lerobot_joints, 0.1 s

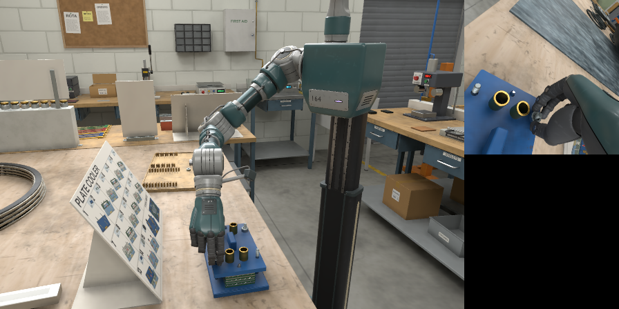R joints 49 20 -61 78 51 -54 -3, 612 42 76, 3 0 -100, 66 75 2, 11, tips 16 33 125, 25 61 126, 7 58 126, -10 41 61, -22 40 55. Torso joints 873. Base. Camera 1042 529 545, -67 -67 -32, -71 71 0
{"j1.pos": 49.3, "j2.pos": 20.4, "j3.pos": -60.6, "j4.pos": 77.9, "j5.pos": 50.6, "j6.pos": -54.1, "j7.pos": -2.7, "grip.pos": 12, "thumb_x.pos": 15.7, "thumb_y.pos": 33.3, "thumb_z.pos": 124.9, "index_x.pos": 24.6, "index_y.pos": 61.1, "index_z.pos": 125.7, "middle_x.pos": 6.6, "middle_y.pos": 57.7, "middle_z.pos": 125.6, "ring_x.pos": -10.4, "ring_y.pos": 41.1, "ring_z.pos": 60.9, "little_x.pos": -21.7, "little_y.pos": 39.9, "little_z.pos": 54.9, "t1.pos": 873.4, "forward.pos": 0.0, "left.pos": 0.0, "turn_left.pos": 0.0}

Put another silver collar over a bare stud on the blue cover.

{"j1.pos": 49.3, "j2.pos": 20.4, "j3.pos": -60.6, "j4.pos": 78.0, "j5.pos": 50.6, "j6.pos": -54.1, "j7.pos": -2.6, "grip.pos": 12, "thumb_x.pos": 15.7, "thumb_y.pos": 32.3, "thumb_z.pos": 124.9, "index_x.pos": 24.6, "index_y.pos": 62.1, "index_z.pos": 125.7, "middle_x.pos": 6.6, "middle_y.pos": 58.7, "middle_z.pos": 125.6, "ring_x.pos": -10.0, "ring_y.pos": 40.9, "ring_z.pos": 61.1, "little_x.pos": -21.4, "little_y.pos": 39.9, "little_z.pos": 54.8, "t1.pos": 873.4, "forward.pos": 0.0, "left.pos": 0.0, "turn_left.pos": 0.0}
